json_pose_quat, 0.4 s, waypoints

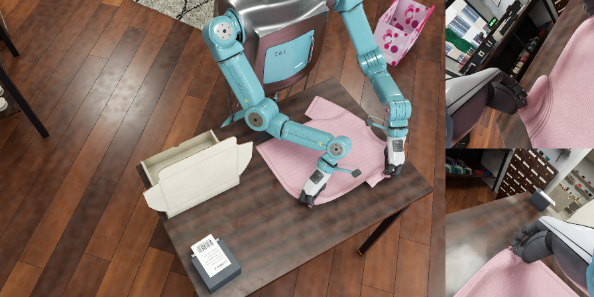R 590 -170 34, 11 0 -99, 15 -99 2, 0, tips 16 45 121, 25 55 124, 4 55 123. L 629 117 53, 12 -1 -99, -90 42 -11, 0, tips 15 -43 122, 24 -53 124, 5 -53 124. Base. Camera 969 -683 1334, -46 23 -86, 47 88 -2
{"right": {"position": [0.590, -0.170, 0.034], "rotation": [0.006, 0.996, 0.075, 0.055], "gripper": 0.000, "thumb": [0.016, 0.045, 0.121], "index": [0.025, 0.055, 0.124], "middle": [0.004, 0.055, 0.123]}, "left": {"position": [0.629, 0.117, 0.053], "rotation": [0.049, -0.538, 0.841, -0.035], "gripper": 0.000, "thumb": [0.015, -0.043, 0.122], "index": [0.024, -0.053, 0.124], "middle": [0.005, -0.053, 0.124]}, "base": [0.000, 0.000, 0.000]}

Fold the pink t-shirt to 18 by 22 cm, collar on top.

{"right": {"position": [0.574, -0.170, 0.049], "rotation": [0.009, 0.992, 0.075, 0.102], "thumb": [0.019, 0.067, 0.110], "index": [0.020, 0.039, 0.117], "middle": [0.005, 0.047, 0.120]}, "left": {"position": [0.595, 0.118, 0.084], "rotation": [0.090, -0.536, 0.837, -0.059], "thumb": [0.019, -0.068, 0.109], "index": [0.019, -0.035, 0.116], "middle": [0.005, -0.045, 0.120]}}
